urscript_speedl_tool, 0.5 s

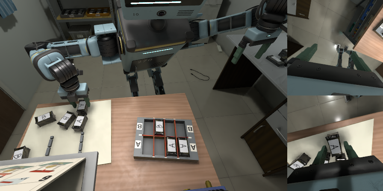R -303 547 416, 0 100 0, 99 0 11, 55. L 431 347 507, 0 100 0, -96 0 -29, 110. Base. Camera 595, 0 76 65, 100 0 0

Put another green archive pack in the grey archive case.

speedl(in_tool([0.000, 0.000, 0.001, -0.02, 0.00, 0.00]), a=5) # right
rq_move(170) # right
speedl(in_tool([0.000, 0.000, 0.000, 0.00, 0.00, 0.00]), a=5) # left
rq_move(0) # left
set_base([0.000, 0.000, 0.000])
